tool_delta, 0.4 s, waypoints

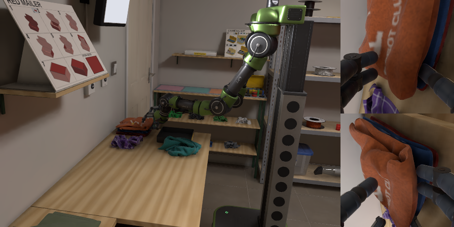R -100 596 2014, -77 61 -18, 62 78 0, 47, tips 0 -33 145, 12 31 146, -12 31 146. L -119 597 1896, -72 56 40, 62 78 3, 47, tips 0 33 145, 12 -31 147, -12 -31 147. Base. Camera 678, 1 27 96, 100 -4 0

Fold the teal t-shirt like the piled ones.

R474529432489499500501t500500500i500500500m500500500 L507526426493499499499t500499500i500500500m500500500 B500500500
